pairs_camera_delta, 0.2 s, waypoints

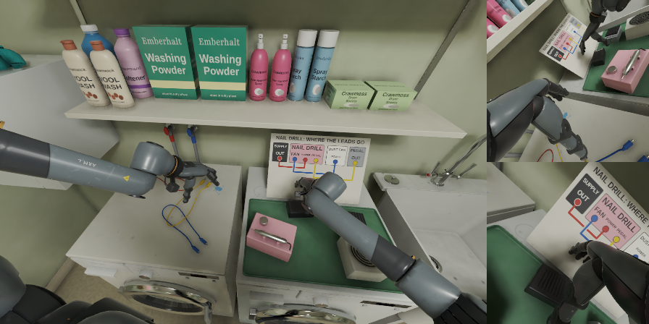R 245 150 753, 1 75 66, 1 -66 75, 96, tips 17 -22 117, 30 115 118, 6 116 119, -19 116 116. L -145 96 628, -1 75 66, -73 45 -52, 96, tips 17 13 122, 29 -106 123, 6 -107 125, -18 -107 121. Base. Camera 703, 0 -75 -66

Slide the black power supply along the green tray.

R: position x=-1 y=+7 z=+8 rotation rx=+0.2 ry=-0.4 rz=-0.4 thumb thumb_x=+0 thumb_y=-1 thumb_z=-1 index index_x=+0 index_y=+0 index_z=+0 middle middle_x=+0 middle_y=+0 middle_z=+0 ring ring_x=+0 ring_y=+0 ring_z=+0 | L: position x=+0 y=+0 z=-1 | base forward=+0 left=+0 turn_left=+0.0
